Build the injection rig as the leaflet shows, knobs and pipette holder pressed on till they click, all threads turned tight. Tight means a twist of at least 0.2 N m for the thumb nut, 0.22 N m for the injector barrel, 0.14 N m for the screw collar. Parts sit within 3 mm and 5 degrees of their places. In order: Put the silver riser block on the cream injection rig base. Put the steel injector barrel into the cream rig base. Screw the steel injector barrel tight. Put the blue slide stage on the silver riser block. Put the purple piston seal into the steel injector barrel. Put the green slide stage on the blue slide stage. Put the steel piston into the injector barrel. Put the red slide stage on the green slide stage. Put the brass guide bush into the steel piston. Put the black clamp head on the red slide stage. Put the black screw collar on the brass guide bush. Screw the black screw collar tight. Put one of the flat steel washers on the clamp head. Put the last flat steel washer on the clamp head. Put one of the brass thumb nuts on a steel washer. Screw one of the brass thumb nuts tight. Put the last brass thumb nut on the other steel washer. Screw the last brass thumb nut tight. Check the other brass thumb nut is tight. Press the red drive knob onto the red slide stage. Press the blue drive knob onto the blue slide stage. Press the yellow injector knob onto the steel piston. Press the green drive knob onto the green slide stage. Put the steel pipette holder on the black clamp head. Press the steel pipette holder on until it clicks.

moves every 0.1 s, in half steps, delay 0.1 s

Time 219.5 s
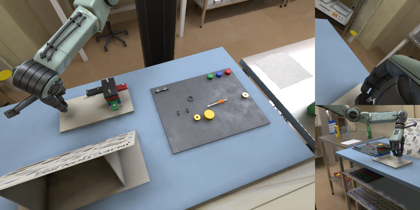C557 R405629331500600500429500570036t519529648i531584651m508584650r487551568e458562394

R503500501500458500500t500499500i500502500m500501500r500499504
R501500502500458500500r500499506
R501502502500452500500r500499506
R501502502500440500500r500499506
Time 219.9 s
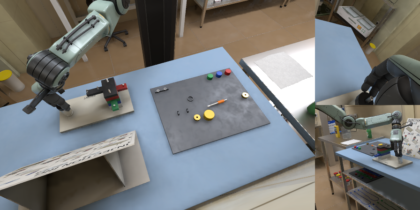C557 R405629331501600500410501543041t519526648i531587651m508586650r487550572e462574404

R499500503498432501500t501500500r500499505
R499500503498430501500i500499499r500499505
R501500502498430501500r500499503
R500502500498430501500
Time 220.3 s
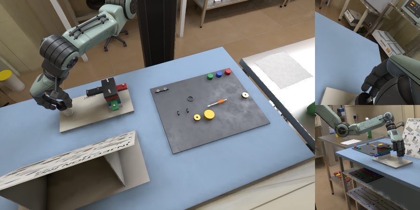C557 R405629331500600501400500492040t519526648i531586650m508586650r487549579e465586419

R500502500498432501500
R498502501499434498500
R498500501499436498500
R498500501497436499500
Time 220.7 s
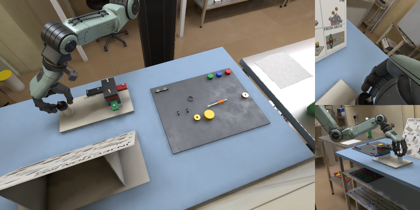C557 R405629331500600501418500443040t520526648i531586650m508586650r487548580e463590428

R500500500497436499500
R500502500499438498500
R497502499499438498500
R497500499499436498500
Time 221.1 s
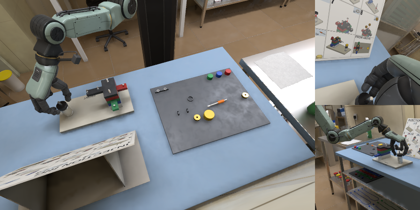C557 R405629331499600501455500411040t520526648i531586650m508586650r487548580e459590431

R498500501499436498500
R498500501498436496500
R498502501500434496500
R499500498501432497500
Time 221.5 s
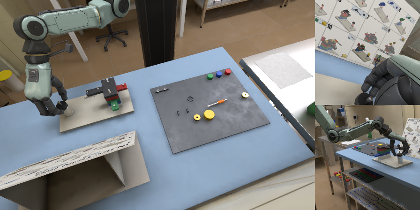C557 R404629331499600500503500400040t520526648i531586650m508586650r487548580e450586427

R499498498501430497500
R497498499501434497500
R497498499501440497500
R500498500501446497500
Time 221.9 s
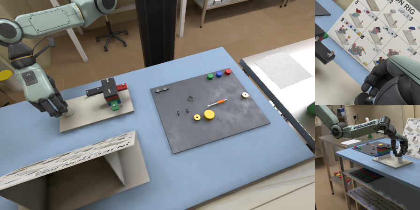C557 R404629331499600500552501415040t520526648i531586650m508586650r487548580e439575418

R500498500499448498500
R500498500499462498500
R500498500502484499500
hold
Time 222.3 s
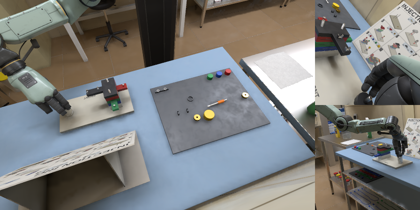C557 R404629331500600500577500436040t520526648i531586650m508586650r487548580e433565411

hold
hold
hold
Rt500501500i500499500m501498500
Rt500504500i500496500m501495500
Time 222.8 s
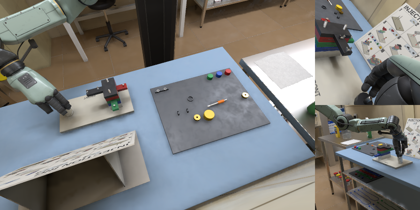C557 R404629331500600500577500436040t520527648i531586650m508586650r487548580e433565411

Rm500495500
Rt500504500i500496500m500495500
Rt500503500i500496500m500495500
Rt500498500m500499499
Rt500501500i500501500m500498499
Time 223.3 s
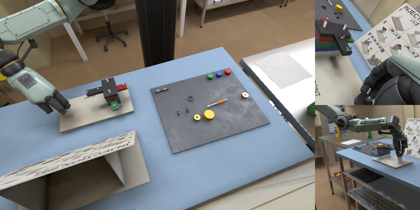C557 R404629331500600500577500436032t520529649i531580650m508580650r487548580e433565411

Rt500508498i499498499m500496498r500500498
Rt501515497i499494499m499492498r500500496
Rt501517496i499492498m499491497
R500500500500504500500r500500496
R500500500500524500500t501516496i499492498m500490497r500500497
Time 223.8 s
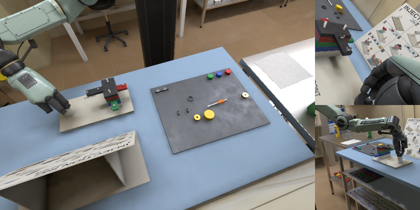C557 R404629331500600500577500436029t520532648i531580650m508580650r487548576e433566412

R500500500500546500500r500500497
R501500502498554501500r500501497
R501500502498558501500
R500502500500566500500r500501497
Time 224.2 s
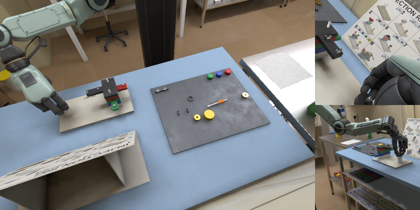C557 R404629331500600500551500414029t519532648i531579649m508579650r487549572e442578421

R502502499500570500500
R503500501500568500500r500501497
R503502501500568500500
R503502501501568502500
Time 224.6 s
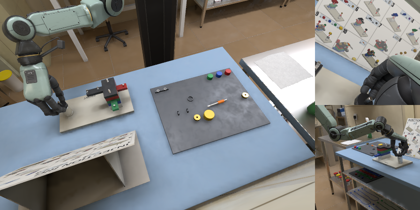C557 R404629331501600500501500400028t519532648i531579649m508579650r487550569e452587429

R503500501501564502500r500501499
R502502499501562502500
R502502499501562502500
R503502501501562502500
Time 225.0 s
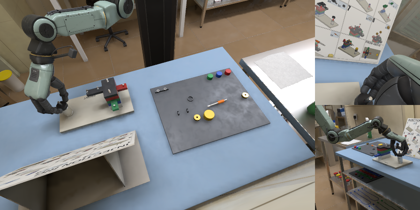C557 R404629331500600500452500412028t519532648i531579649m508579650r487551567e460591431

R502502499501562502500
R502502499502562499500
R502502499502564499500
R504502498503566501500
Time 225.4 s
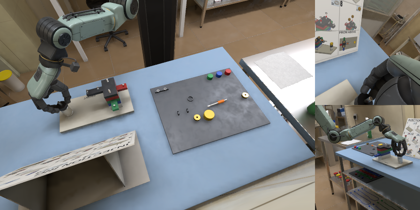C557 R404629331501600499417500444028t519532648i531579649m508579650r487551567e464590427

R504502498503568501500
R504502498503570501500
R504502498503572501500
R503502497502572499500
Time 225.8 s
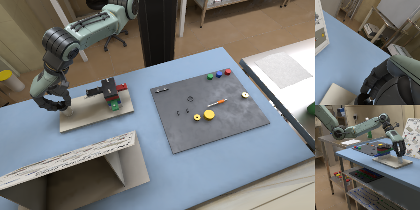C557 R404629331500600499400500494028t519532648i531579649m508579650r487551567e464584416

R503502497502570499500
R501502497504566498500t503516496m500489495
R501500497504560498500
R504500498502548499500
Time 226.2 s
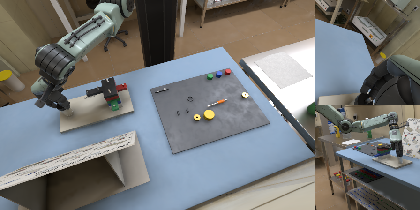C557 R404629331500600499411500545028t519532648i531579649m508579650r487551567e461571401

R503502497502536499500
R503500497501530497500
R503500497501530497500
R501502497502530499500
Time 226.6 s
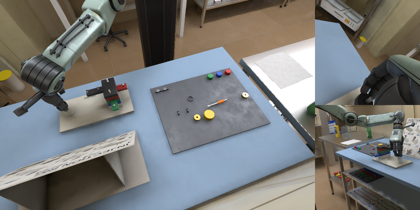C557 R404629331500600499427500568028t519532648i531579649m509580650r487551567e457561393

R501502497502528499500
R503500497499518498500
R501500497499508498500
hold
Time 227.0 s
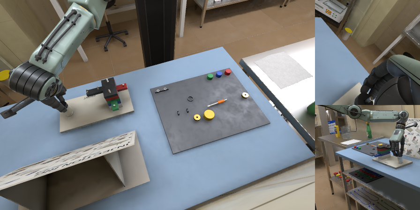C557 R404629331500600499440500580028t519532648i531579649m509580650r487551567e455552388

hold
R503500497502496499500t502513497i499494499m499491497
Rt501505499i500498499m500496499
R501500497499496498500t500499500i500500499m501500500
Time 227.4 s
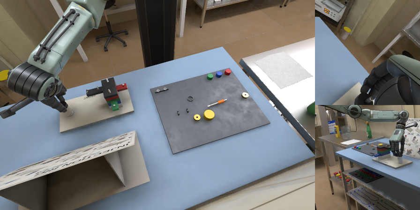C557 R405629331499600500439500580029t519532648i531580650m508580650r487551567e455552387

R502502499499494498500i500501500m500501500
R502500499500492500500t500499500
R501500497500490500500t500499500i500501500m500501499
R501502497502478499500t500497500i500502500m500502500
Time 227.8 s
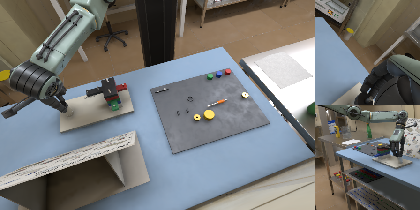C557 R405629331500600500436500577032t519530648i531582650m508582650r487551567e456556390

R502502499500466500500t500496500i500503500m500504500
R501502502500462500500t500498500i500503500
R501500502500460500500t500499500i500501500m501502499
R500500500500460500500i500501500m500501500r500498504
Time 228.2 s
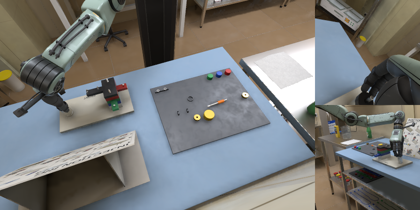C557 R405629331500600500419500558039t519527648i531585650m508586650r487551567e460568399

R501502502500452500500t500499500r500497507
R501500502500440500500r500498509
R501500502498434501500r500499507
R501500502498432501500r500500505
